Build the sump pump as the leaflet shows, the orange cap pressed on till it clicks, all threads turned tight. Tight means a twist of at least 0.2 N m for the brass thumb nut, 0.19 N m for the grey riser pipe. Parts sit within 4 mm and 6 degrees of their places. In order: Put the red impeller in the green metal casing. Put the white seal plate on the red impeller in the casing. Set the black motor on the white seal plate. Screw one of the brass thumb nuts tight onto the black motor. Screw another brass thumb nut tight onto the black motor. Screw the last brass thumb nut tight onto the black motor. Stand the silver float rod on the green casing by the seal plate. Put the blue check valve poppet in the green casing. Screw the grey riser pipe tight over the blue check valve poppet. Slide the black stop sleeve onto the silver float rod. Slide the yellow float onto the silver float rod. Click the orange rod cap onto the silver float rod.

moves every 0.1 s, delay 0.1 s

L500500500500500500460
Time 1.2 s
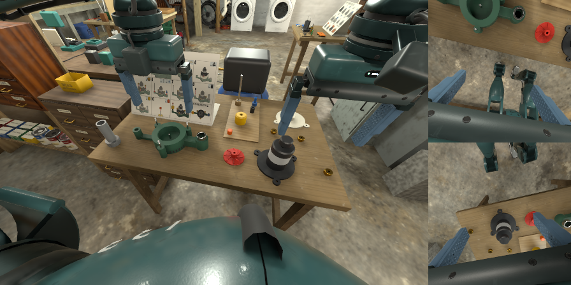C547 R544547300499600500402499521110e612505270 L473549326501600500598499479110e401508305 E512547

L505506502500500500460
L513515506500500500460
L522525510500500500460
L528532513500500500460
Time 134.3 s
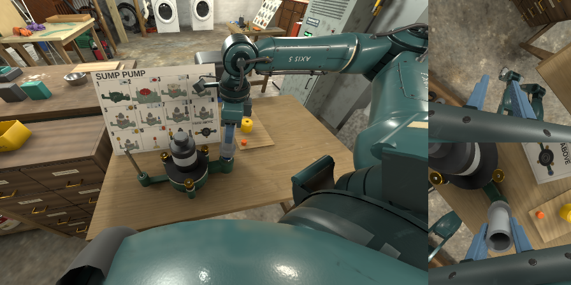C547 R511581334498600501511500599034e587526332 L377557249500600500567500574036e377530178 E469547

hold
R499500500
R499503500
R499506499
R500507499
R500506500
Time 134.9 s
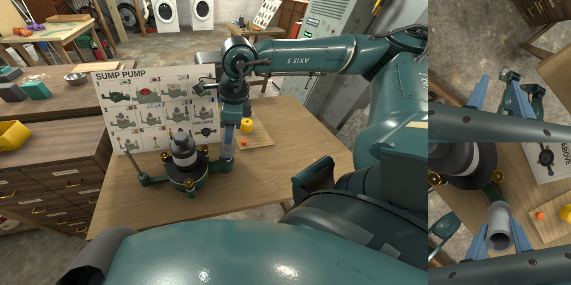C547 R510582334498600501511500599034e587527332 L377557249500600500567500574036e377530178 E469547

R500507500
R500509500
R500512500
R500513500
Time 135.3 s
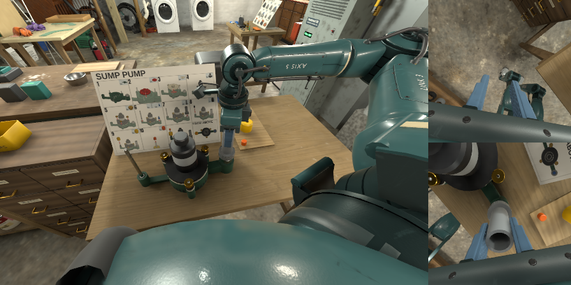C547 R510585334498600501511500599034e587528332 L377557249500600500567500574036e377530178 E469547

R500510500
R500507500500500500500
hold
hold
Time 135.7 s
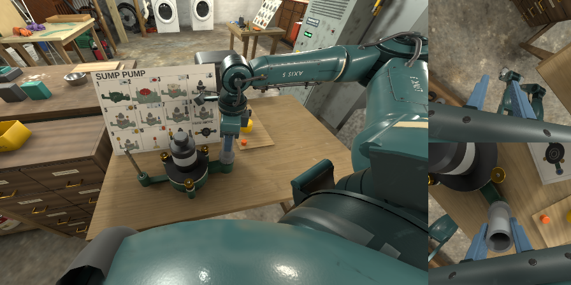C547 R510590334498600500511500599035e586530333 L377557249500600500567500574036e377530178 E469547

hold
R499502500499523500500e500496500
R499502500499546500500
R499502500499555501500
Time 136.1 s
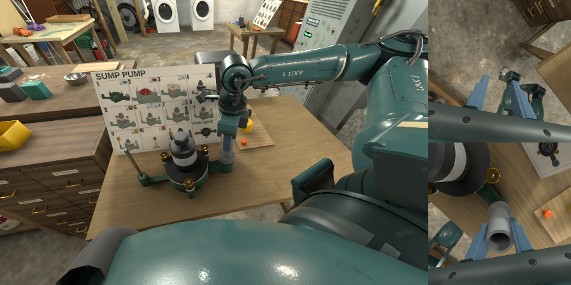C547 R510589334498600500533500595034e586529333 L377557249500600500567500574036e377530178 E469547

R499502500499556501500
R499502500499556501500e499499500
R499502500499556501500
R499502500499556501500
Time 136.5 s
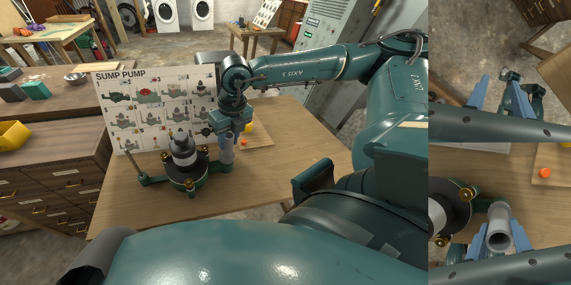C547 R510590334499600501592501540034e586529333 L377557249500600500567500574036e377530178 E469547

R499502500499552501510
R499502500499534501500e502497499
R499501499
R496499493
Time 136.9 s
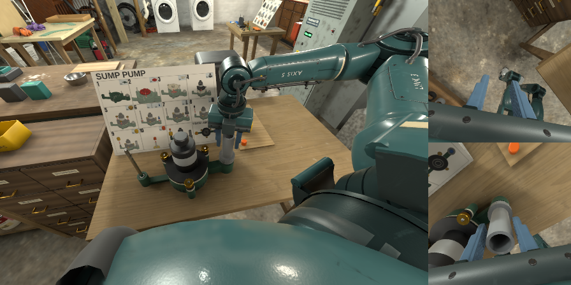C547 R510590334499600500598501481044e586528333 L377557249500600500567500574036e377530178 E469547

R494499487
R500500489500498500493
R507500497
R510500514500498500500
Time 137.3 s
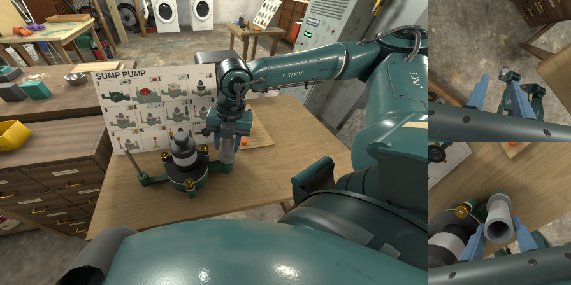C547 R510590330499600500598501483039e585527333 L377557249500600500567500574036e378530178 E469547

R507500527
R501500523500499500500
R495500508500499500500
R492500487500498500500
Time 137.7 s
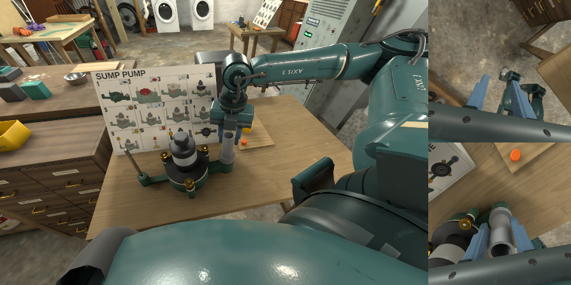C547 R511590338498600500599502485037e587528332 L377557249500600500567500574036e377530178 E469547

R493500473500498500500
R498499477500498501500
R505499492
R508500513500499501500
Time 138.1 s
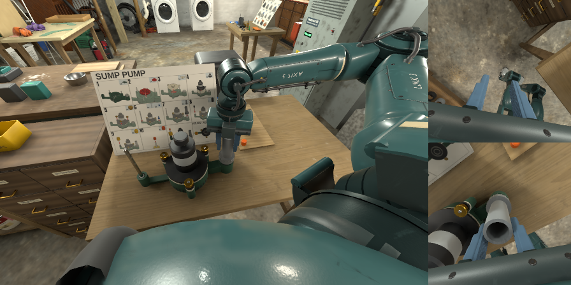C547 R510590330499600500599501488037e585528333 L377557249500600500567500574036e378530178 E469547

R506501527500498500500
R500500523
R494500508500499500500
R492500486
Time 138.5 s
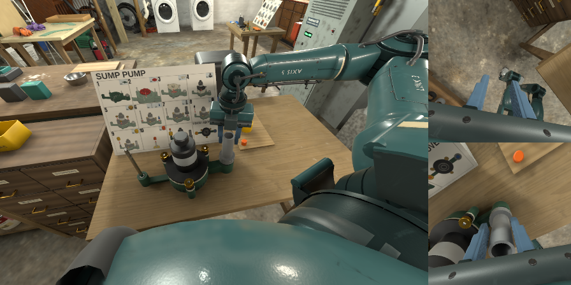C547 R510590338499600500599502490037e586529332 L377557249500600500567500574036e377530178 E469547

R495500472500498500500e497496502
R500500476e501497499
R505500493500499501500e508500495
R507500514500499501500
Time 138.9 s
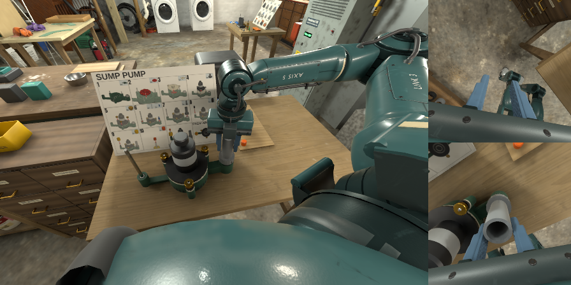C547 R510590330499600501600501492037e585528333 L377558249500600500567500574036e378530178 E469547

R504500527499498500500
R499500523
R494500508500499500500
R493500486501498500500
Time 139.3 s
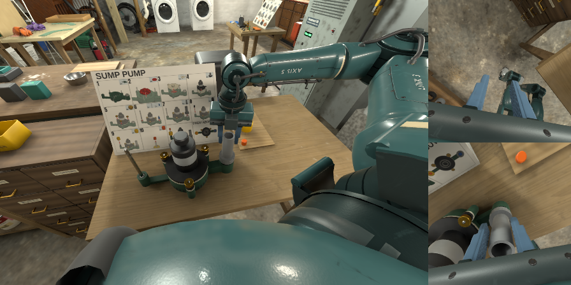C547 R510590338498600500600502494037e586528332 L377557249500600500567500574036e377530178 E469547

R496499472500498500500
R501499476500498501500
R505499492
R506500514500499500500
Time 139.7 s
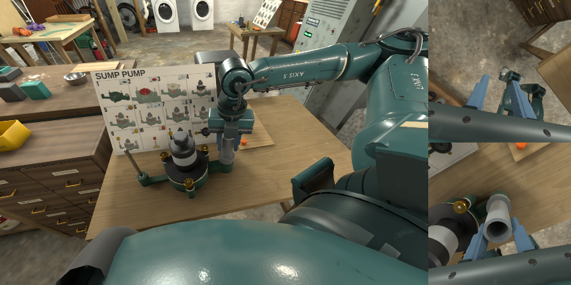C547 R510590330498600500600502497037e586528333 L377557249500600500567500574036e378530178 E469547

R503500528499498500500
R498501523
R494501508500499500500
R494500486501498500500e494495503
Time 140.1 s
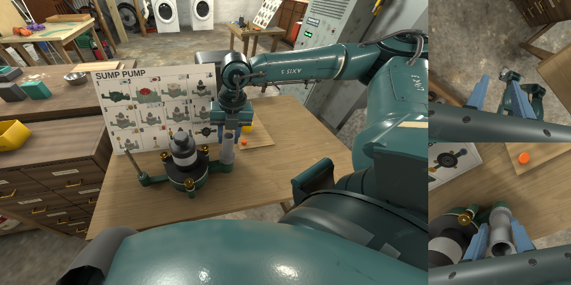C547 R510590338498600500600502499037e586529332 L377557249500600500567500574036e377530178 E469547

R498499472
R502499476500498501500
R505500493
R505500514499499500500
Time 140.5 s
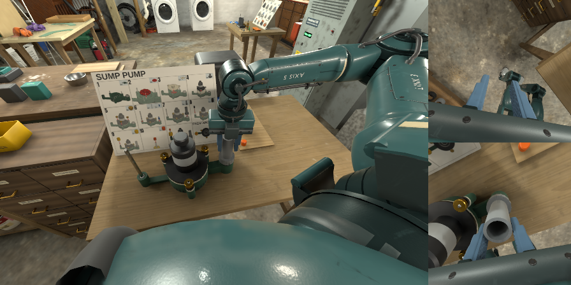C547 R511590330498600501600502502037e586528333 L377558249500600500567500574036e378530178 E469547

R502500528499498500500
R497500523
R493501507501499500500
R494500485501498500500
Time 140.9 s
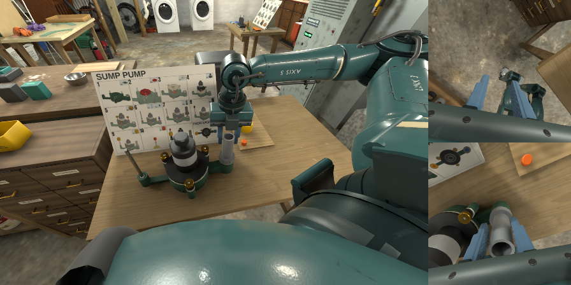C547 R510590338498600500600502504037e586529333 L377558249500600500567500574036e377530178 E469547

R499500472
R503499476500499501500
R506499493499499501500
R505500514499498500500
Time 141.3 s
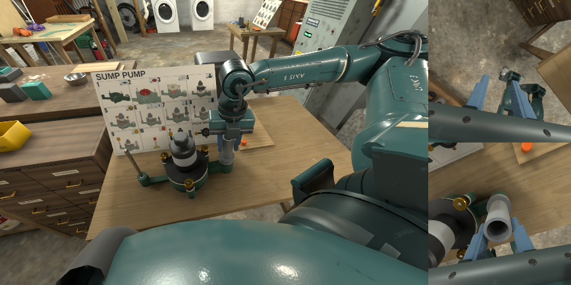C547 R511590330498600501600502507037e586529333 L377558249500600500567500574036e378530178 E469547

R500501528e498498501
R496501523500499500500e493497503
R493500508e492498504
R497500493501499500500e498497501
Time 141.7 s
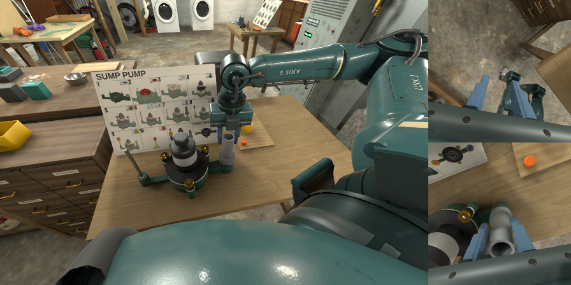C547 R510590338498600500600502509037e586528333 L377557249500600500567500574036e377530178 E469547

R503500486e502499498
R503500488
R501500495
hold
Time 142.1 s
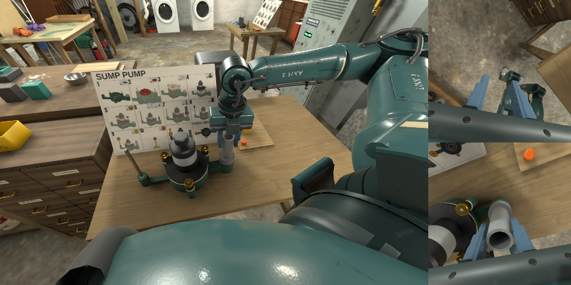C547 R510590334498600501600502510037e586528333 L377557249500600500567500574036e377530178 E469547

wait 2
R500500499
R498500492
R498500486
R502499489
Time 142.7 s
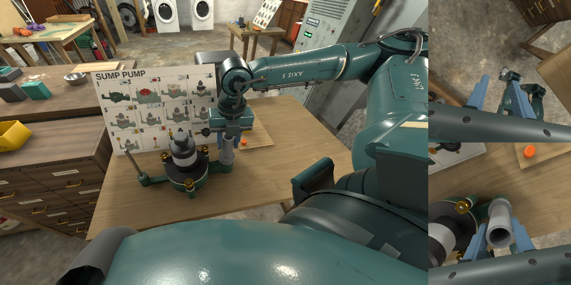C547 R510590332499600501600501509038e586528333 L377557249500600500567500574036e377530178 E469547

R505499498
R504500515
R500501528
R496501522
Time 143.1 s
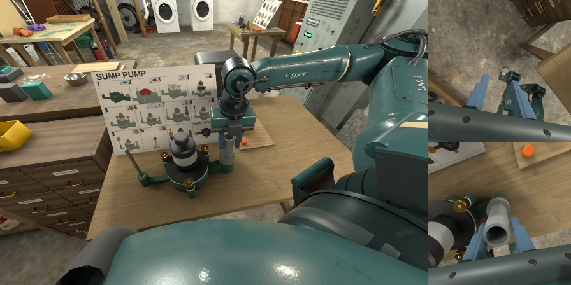C547 R511590334498600501599502510038e587529332 L377557249500600500567500574036e378530178 E469547

R493500506
R495500485
R500500472
R504499477
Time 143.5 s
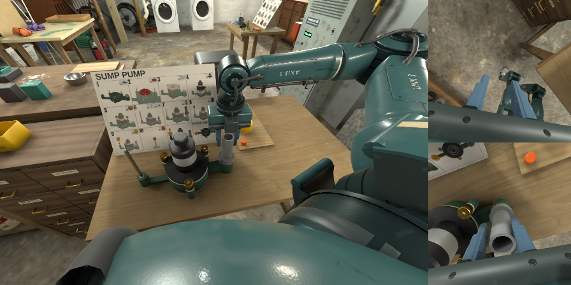C547 R510590334499600501600501510039e585528333 L377557249500600500567500574036e377530178 E469547

R506499493
R505500515
R500501528499500500500
R496501522e494495503
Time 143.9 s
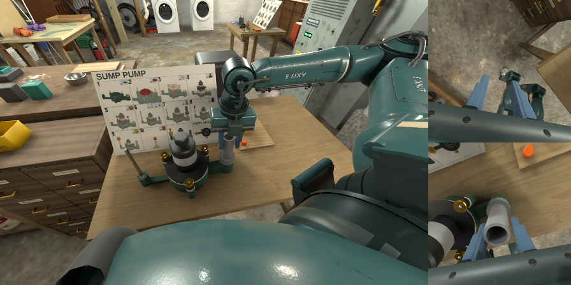C547 R511590335498600501599502510039e587529332 L377557249500600500567500574036e378530178 E469547

R493501508e493495504
R496499493
R503500486
R503500487500500501486
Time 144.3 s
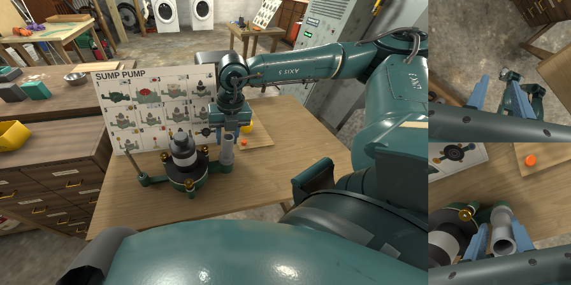C547 R510590336499600500600501510038e585528333 L377557249500600500567500574036e377530178 E469547

hold
hold
hold
R499500500500504500500
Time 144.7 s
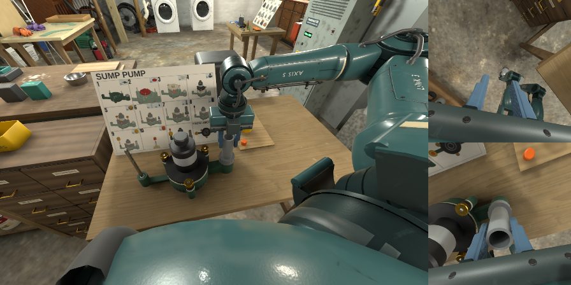C547 R510590334498600500600502510035e586528333 L377557249500600500567500574036e377530178 E469547

R499500500499521500500
R499500500499537500500
R500500500500529501500
R500500500500512501500
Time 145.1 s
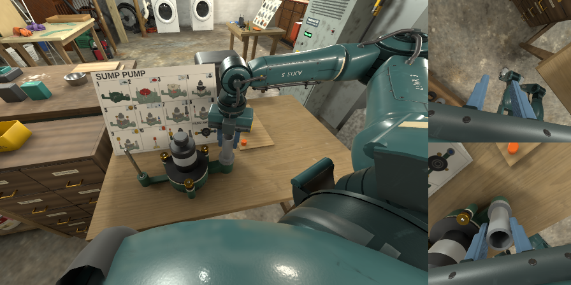C547 R510590334499600500597501477034e586528333 L377557249500600500567500574036e377530178 E469547

hold
hold
R499500500500502501515
hold
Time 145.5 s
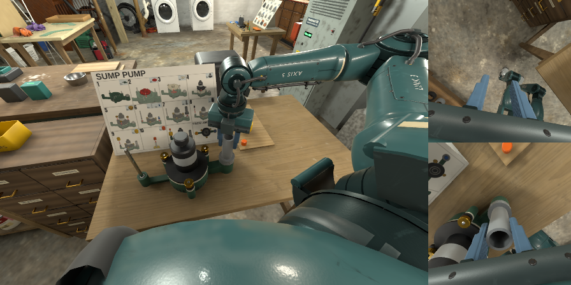C547 R510590334499600500596501473034e586528333 L377557249500600500567500574036e377530178 E469547

hold
hold
hold
hold
R500492500
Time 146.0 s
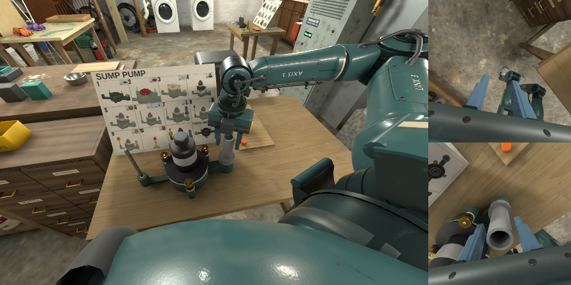C547 R510590334498600501596502471049e586529333 L377557249500600500567500574036e377530178 E469547

R500479500
R501469503500500500497e501488497
R503465507e502487496
R508476518502499499500e504493496
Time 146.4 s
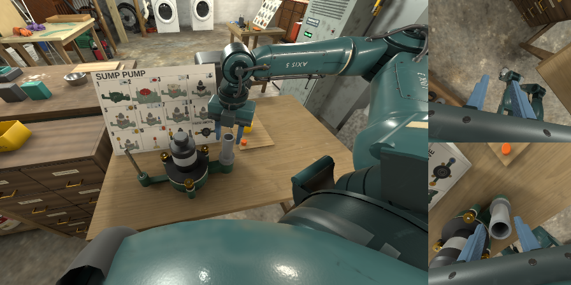C547 R510582335498600501596502471048e587526332 L377557249500600500567500574036e377530178 E469547

R515497534505499498500e509502495
R519512545507499498500
R521517548507498498500
R521517548507498497500
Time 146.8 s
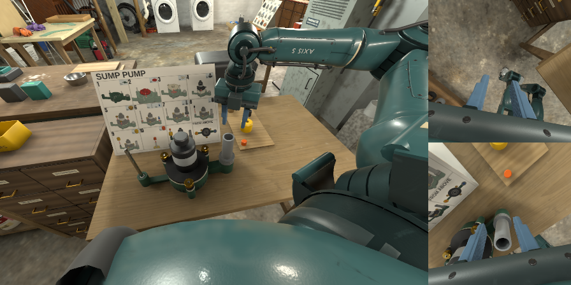C547 R516579348500600507596502472046e590526330 L377557249500600500567500574036e377530178 E469547

R521517548507499497500
R520517548508499498500
R521517548508499498500
R520516548508498498500
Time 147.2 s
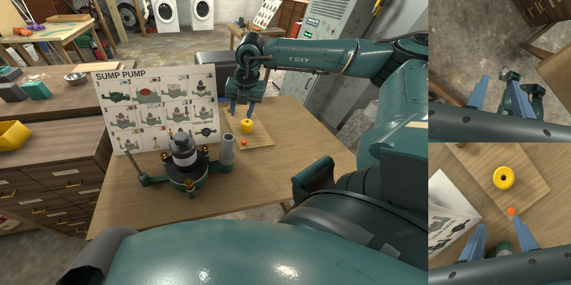C547 R525586368503599517597501475046e592529329 L377557249500600500567500574036e377530178 E469547

R520517549508498498500e496502503
R520517548508499498500
R520515548508499498500
R520516547507498498500
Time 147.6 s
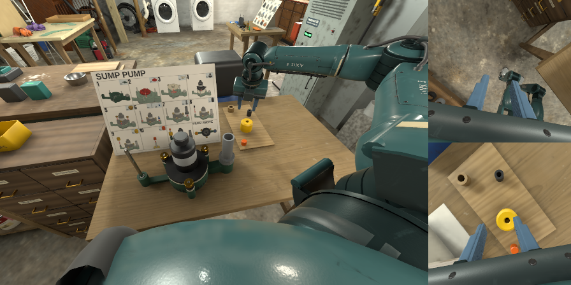C547 R533593389505596527597501476046e591531330 L377557249500600500567500574036e377530178 E469547

R519516546507498498500
R516516539507499499500
R510517526506499499500
R505513513504499499500
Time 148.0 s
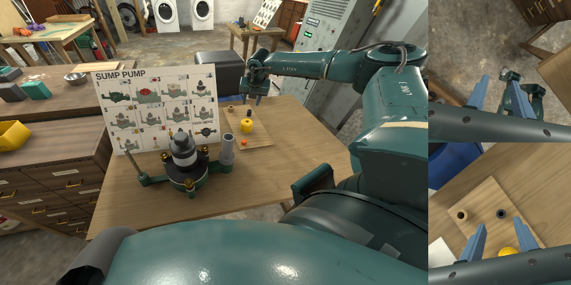C547 R541600408507593536598501478046e586534333 L377557249500600500567500574036e377530178 E469547

R501507505
hold
R499500500501500500500
R500500500
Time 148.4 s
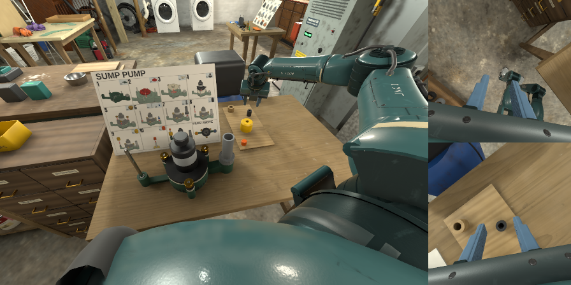C547 R543603412508592539598501479046e585535334 L377557249500600500567500574036e377530178 E469547

hold
R500506500
R498515499
R498521499
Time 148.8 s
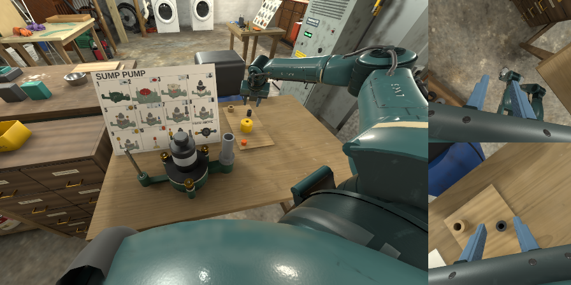C547 R543604412508591540598501479046e585535334 L377557249500600500567500574036e377530178 E469547

R499522499e494504503
R500518500
R499513500
R500508499
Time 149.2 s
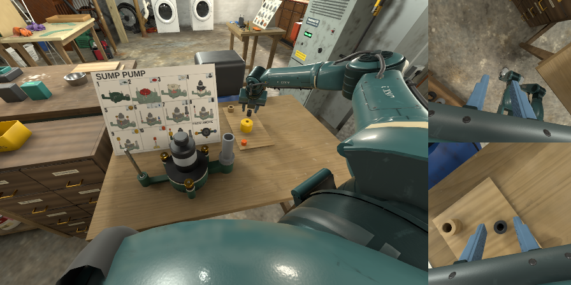C547 R542613412508591540598501479046e583537335 L377557249500600500567500574036e377530178 E469547

R500503500
hold
hold
R500500500500500500460
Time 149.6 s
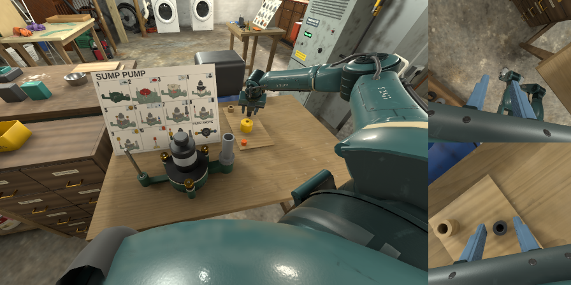C547 R542615412508591540598501479046e583538335 L377557249500600500567500574036e377530178 E469547

R500500500500500500460
R500500500500500500460
R500500500500500500467
hold
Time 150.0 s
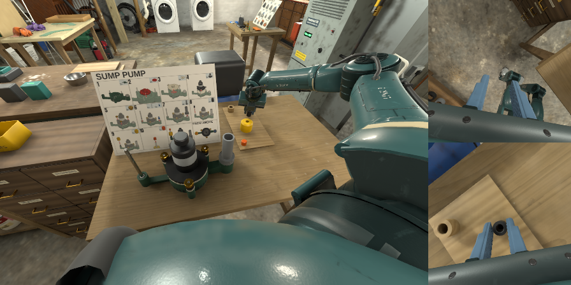C547 R542615412508591540598501479022e583538335 L377557249500600500567500574036e377530178 E469547

hold
R500496500
R500489500
R500485500
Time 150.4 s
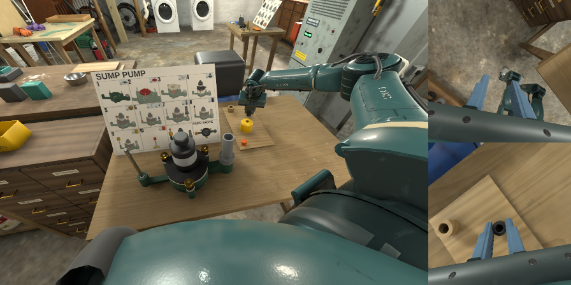C547 R542614412508591540598501479021e583538335 L377557249500600500567500574036e377530178 E469547

R500485500
R500490500
hold
R500499500
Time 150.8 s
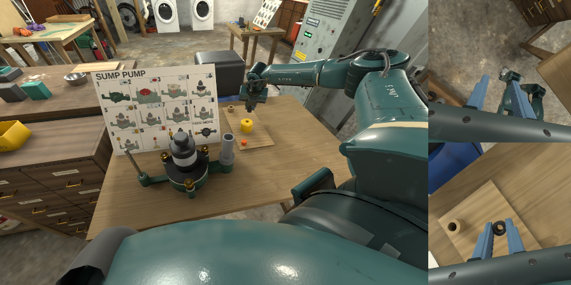C547 R542608412508591540598501479021e584536335 L377557249500600500567500574036e377530178 E469547

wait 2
R496488496
R491474491500501500500
R486462488500502500500
R484456486500502500500
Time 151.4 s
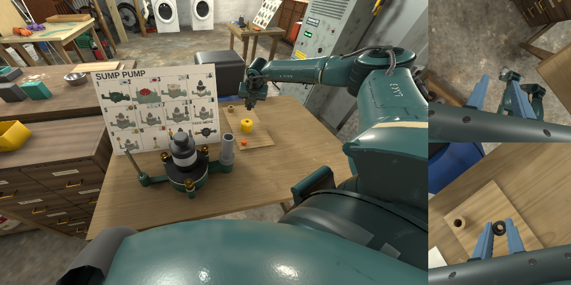C547 R540603410508591540598501479021e585535334 L377557249500600500567500574036e377530178 E469547

R482453485500502500500e500482498
R481453484500503500500
R476456482
R470461479499503500500
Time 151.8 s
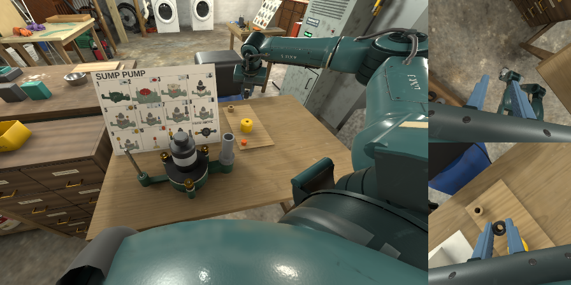C547 R533583403509591540597501476021e585528333 L377557249500600500567500574036e377530178 E469547

R464470476499503500500
R459479475500502500500
R457488474500502500500
R455494474500502500500e469487509
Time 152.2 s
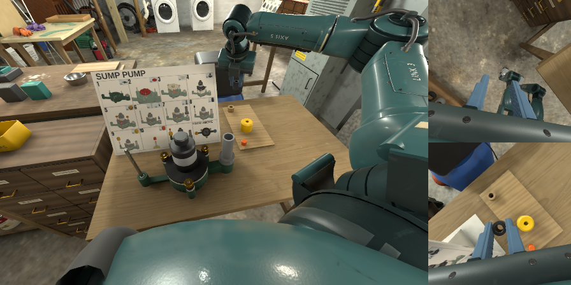C547 R518570393510591540596501472021e578522335 L377557249500600500567500574036e377530178 E469547

R453498473500502500500
R454499473500502500500
R455500471500502500500
R457500469500502500500
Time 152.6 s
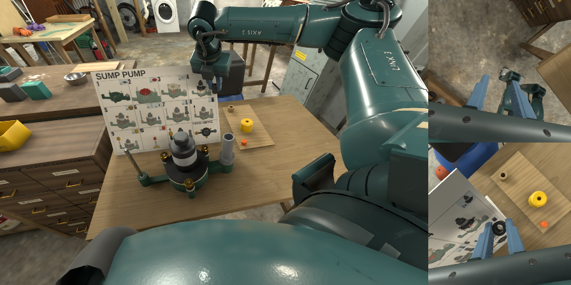C547 R498568381512591539595501469021e564518339 L377557249500600500567500574036e377530178 E469547

R458500467500502500500
R460500466500502500500e462492500
R461500464499502500500e462492498
R462499462500502500500e462493496
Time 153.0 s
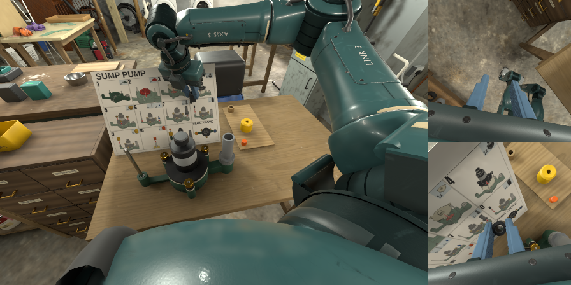C547 R480568367513591539594501466021e548515340 L377557249500600500567500574036e377530178 E469547

R464500460500502500500
R465500459500502501500
R467499458500502501500
R468499458499502500500
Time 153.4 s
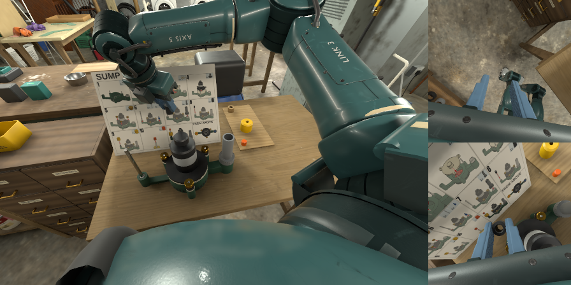C547 R464568349515591538593501463021e531513338 L377557249500600500567500574036e377530178 E469547

R469500458499502500500
R471501461500502500500
R476502469
R483503478500501500500
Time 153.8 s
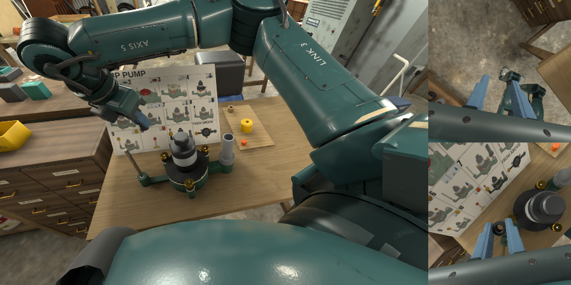C547 R451568331516591538592500460021e515512332 L377557249500600500567500574036e377530178 E469547

R492503489
hold
hold
hold
